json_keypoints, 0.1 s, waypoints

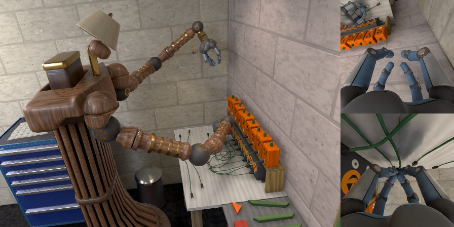R 726 288 53, -2 74 -67, -69 48 54, 1, tips 0 -13 176, 17 6 178, 2 8 173, -9 -1 173. L 772 535 498, 42 -11 -90, -45 84 -31, 34, tips 0 27 179, 27 0 178, 0 -27 179, -27 0 179. Base. Camera 364 -1204 986, 2 90 -44, 99 -7 -10
{"right": {"points": [728.0, 199.1, 133.9, 733.1, 282.7, 47.3, 718.5, 292.8, 58.8], "thumb": [0.0, -13.2, 175.7], "index": [17.2, 6.3, 178.1], "middle": [2.2, 7.6, 173.1], "ring": [-9.2, -1.4, 173.0]}, "left": {"points": [722.1, 548.3, 606.0, 760.1, 558.2, 489.4, 784.3, 512.4, 506.1], "thumb": [0.0, 27.1, 178.8], "index": [26.9, -0.2, 178.5], "middle": [0.5, -27.0, 179.1], "ring": [-27.3, 0.3, 178.5]}, "base": [0.0, 0.0, 0.000]}

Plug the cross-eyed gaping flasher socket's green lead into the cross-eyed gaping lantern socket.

{"right": {"points": [679.7, 177.7, 192.2, 708.0, 259.5, 108.4, 697.1, 272.1, 119.5], "thumb": [0.0, -0.1, 167.7], "index": [-8.8, 0.2, 161.2], "middle": [0.2, -8.3, 162.2], "ring": [6.5, -0.2, 162.2]}, "left": {"points": [720.8, 547.7, 606.2, 759.5, 557.6, 489.9, 783.6, 512.4, 506.5], "thumb": [0.0, 26.2, 178.1], "index": [26.3, -0.3, 178.1], "middle": [0.2, -26.7, 178.8], "ring": [-27.0, 0.2, 178.5]}, "base": [-0.1, 0.0, 0.000]}
